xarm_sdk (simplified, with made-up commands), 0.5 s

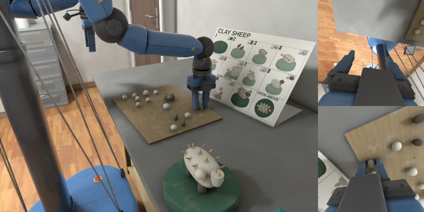R 501 -229 25, 0 0 -100, -100 7 0, 31. L 177 216 201, -7 0 -100, 0 -100 0, 94. Base. Camera 59 -916 454, 32 82 -47, 92 -38 -4
right.set_servo_cartesian([501.2, -228.6, 25.3, -179.8, 0.2, -94.3])
right.set_gripper_position(281)
left.set_servo_cartesian([177.0, 216.0, 200.7, -179.8, 4.1, 0.1])
left.set_gripper_position(850)
base.move(0.0, 0.0, 0.0)

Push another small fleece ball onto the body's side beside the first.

right.set_servo_cartesian([501.5, -228.6, 25.5, -179.8, 0.2, -94.2])
right.set_gripper_position(0)
left.set_servo_cartesian([177.0, 216.1, 200.7, -179.8, 4.1, 0.1])
